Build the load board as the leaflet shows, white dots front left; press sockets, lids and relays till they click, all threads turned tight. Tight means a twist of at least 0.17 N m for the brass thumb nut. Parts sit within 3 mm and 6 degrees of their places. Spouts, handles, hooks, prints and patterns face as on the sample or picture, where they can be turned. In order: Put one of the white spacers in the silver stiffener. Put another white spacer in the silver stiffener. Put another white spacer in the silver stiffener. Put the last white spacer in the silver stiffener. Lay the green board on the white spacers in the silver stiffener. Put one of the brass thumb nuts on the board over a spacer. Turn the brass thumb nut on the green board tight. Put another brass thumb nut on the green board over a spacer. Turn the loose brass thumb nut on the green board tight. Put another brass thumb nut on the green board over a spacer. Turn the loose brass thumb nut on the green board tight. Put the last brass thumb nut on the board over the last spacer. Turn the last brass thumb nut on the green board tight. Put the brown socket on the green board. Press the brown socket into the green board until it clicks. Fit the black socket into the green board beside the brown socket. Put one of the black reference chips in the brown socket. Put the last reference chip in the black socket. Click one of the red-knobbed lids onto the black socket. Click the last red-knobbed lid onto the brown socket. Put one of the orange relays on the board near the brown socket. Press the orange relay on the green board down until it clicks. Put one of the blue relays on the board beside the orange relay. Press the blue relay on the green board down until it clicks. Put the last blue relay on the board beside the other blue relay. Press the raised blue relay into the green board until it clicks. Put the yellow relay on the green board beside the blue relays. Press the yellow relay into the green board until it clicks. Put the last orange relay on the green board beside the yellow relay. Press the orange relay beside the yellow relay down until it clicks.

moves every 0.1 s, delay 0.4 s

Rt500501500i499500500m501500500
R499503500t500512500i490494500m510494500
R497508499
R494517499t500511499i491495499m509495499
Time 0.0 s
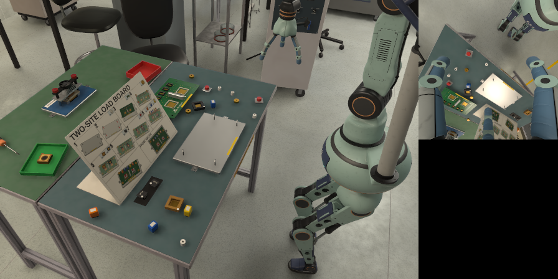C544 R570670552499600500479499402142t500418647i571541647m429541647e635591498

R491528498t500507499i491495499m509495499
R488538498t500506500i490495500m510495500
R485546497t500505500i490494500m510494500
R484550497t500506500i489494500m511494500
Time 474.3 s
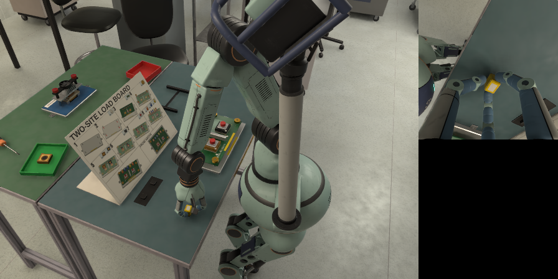C544 R483741417500600500405500531025t500489647i520511647m477513647e513601441

Rt500504497i491494496m509495497
Rt500506495i488493494m512493495
hold
Ri490496496
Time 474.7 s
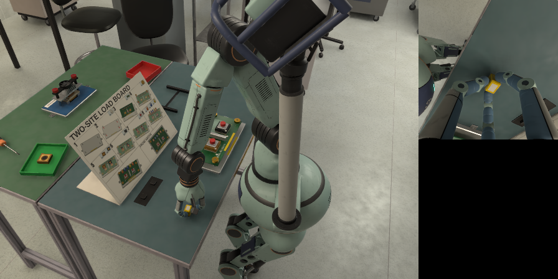C544 R483741417500600500405500531021t500494647i520512647m477513647e513601441

Rt500505497m510495496
hold
hold
R500493500
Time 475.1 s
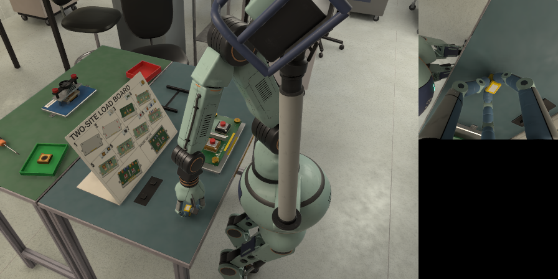C544 R483741417500600500405500531017t500495645i518509646m478511646e513601441

R500485500
R500472502500499500500
R499461507500497500500
R498459519499493500500
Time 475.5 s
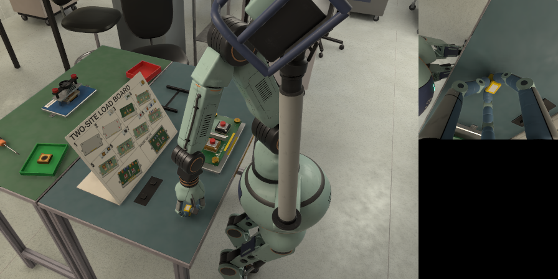C544 R483741417500600500405500531017t500495645i518509646m478511646e514600441

R496465531499488500500
R494478545500483501500
R493490556500479501500
R495497560500478501500t500504498
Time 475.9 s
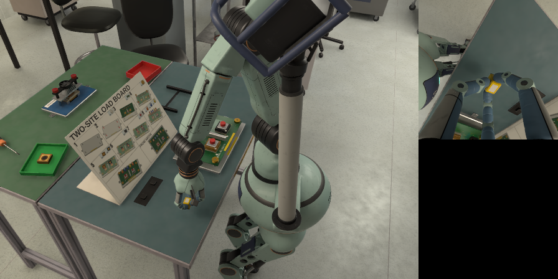C544 R483727419500600500404500527017t500495645i518509646m478511646e528594450

R497499562501477501500
R500501563501476501500
R503501563501476501500
R506501563501476502500
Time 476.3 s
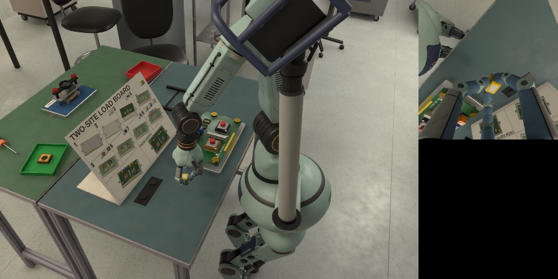C544 R481719440499600497400499500017t500495645i518509646m478511646e539592456

R508501562501476502500
R511501563501476502500
R513501562502477501500
R514502561502477501500
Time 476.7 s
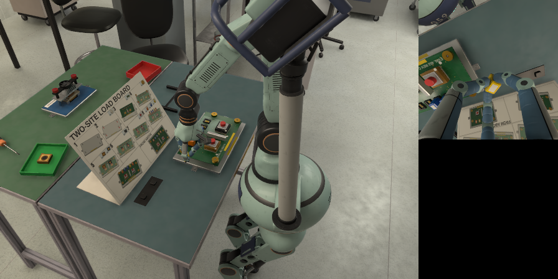C544 R481718467497600495406496465017t500495645i518509646m478511646e539592456

R515502561501477502500
R515504560501477502500
R515508557502478501500t500504498m511495495
R512517546502482501500
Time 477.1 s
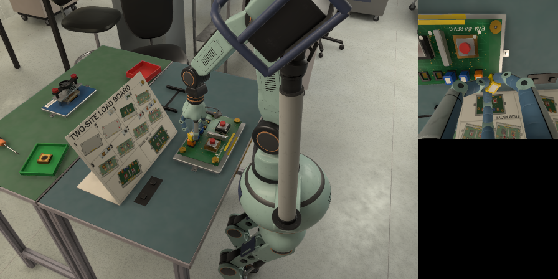C544 R486718494495600494425493435017t500495645i518509646m478511646e534593461

R508525533502487501500
R505524519501493500500
R502518508
R500510502
